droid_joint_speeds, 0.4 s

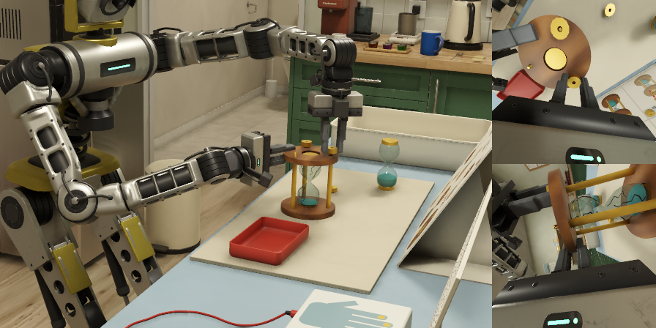R joints 33 7 -39 88 -93 35 35, 503 130 940, 31 95 0, 0 0 -100, 12. L joints 102 13 -104 42 -73 92 164, 600 151 966, -1 0 -100, 69 73 -1, 23. Torso joints 349. Base. Camera 1401 -1405 1451, -53 80 -29, 83 56 3

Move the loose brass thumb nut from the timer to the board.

[0.00, 0.00, 0.00, 0.00, 0.00, 0.00, 0.00, 1.00, 0.02, 0.00, 0.01, 0.00, 0.00, 0.02, 0.03, 1.00, 0.000, 0.000, 0.000, 0.000]
